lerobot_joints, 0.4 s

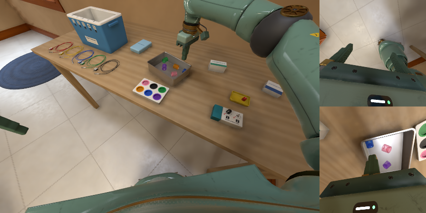R joints 110 18 -103 43 136 -106 21, 680 -218 103, 0 0 -100, -59 81 0, 0. L joints 1 82 32 129 152 -143 93, 350 414 145, -1 0 -100, 0 -100 0, 110. Torso joints 228. Camera 184 -9 429, 54 -9 -84, -15 -99 0
{"right_j1.pos": 110.2, "right_j2.pos": 17.9, "right_j3.pos": -103.4, "right_j4.pos": 43.0, "right_j5.pos": 136.3, "right_j6.pos": -105.7, "right_j7.pos": 21.3, "right_grip.pos": 0, "left_j1.pos": 0.8, "left_j2.pos": 82.1, "left_j3.pos": 31.5, "left_j4.pos": 129.1, "left_j5.pos": 152.3, "left_j6.pos": -142.5, "left_j7.pos": 93.2, "left_grip.pos": 100, "t1.pos": 228.3}

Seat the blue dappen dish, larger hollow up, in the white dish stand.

{"right_j1.pos": 106.0, "right_j2.pos": 23.6, "right_j3.pos": -103.4, "right_j4.pos": 51.5, "right_j5.pos": 130.2, "right_j6.pos": -98.5, "right_j7.pos": 20.8, "right_grip.pos": 0, "left_j1.pos": 0.8, "left_j2.pos": 82.1, "left_j3.pos": 31.6, "left_j4.pos": 129.2, "left_j5.pos": 152.3, "left_j6.pos": -142.6, "left_j7.pos": 93.3, "left_grip.pos": 100, "t1.pos": 228.3}
